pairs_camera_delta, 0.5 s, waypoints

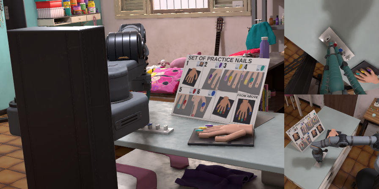R -5 113 1881, 4 98 18, 46 -18 87, 17. Base. Camera 577, -7 -97 -23

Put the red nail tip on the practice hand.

position x=+39 y=-36 z=-39 rotation rx=+1.0 ry=+13.7 rz=+2.9 grip=-4 | base forward=+0 left=+0 turn_left=+0.0
